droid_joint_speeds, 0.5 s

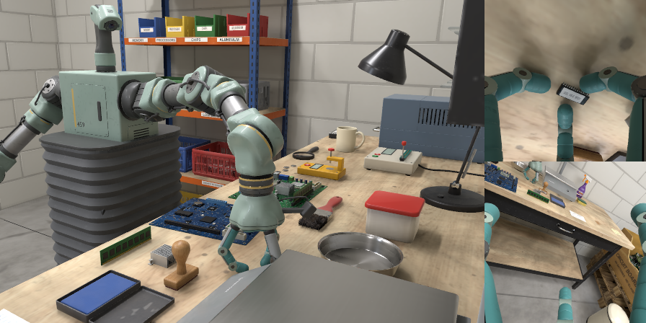R joints 32 25 8 124 -107 98 -141, 429 -119 202, 20 98 -7, 98 -20 -1, 142, tips 0 -82 147, 71 41 147, -71 41 147. L joints -59 118 0 36 -52 79 -10, 389 771 3, 5 8 -100, 50 86 9, 34, tips 0 25 133, 22 -13 133, -21 -12 133. Torso joints 315. Camera 973 1078 383, -83 -49 -25, -51 86 1

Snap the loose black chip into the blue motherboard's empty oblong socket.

[0.00, 0.00, -0.01, 0.00, -0.01, 0.00, 0.00, 0.00, 0.000, 0.000, 0.000, 0.000, 0.000, 0.000, 0.000, 0.000, 0.000, -0.06, 0.00, 0.03, -0.04, 0.02, 0.01, -0.02, 0.80, 0.000, -0.010, 0.000, -0.007, 0.004, -0.001, 0.008, 0.005, 0.000, 0.000]
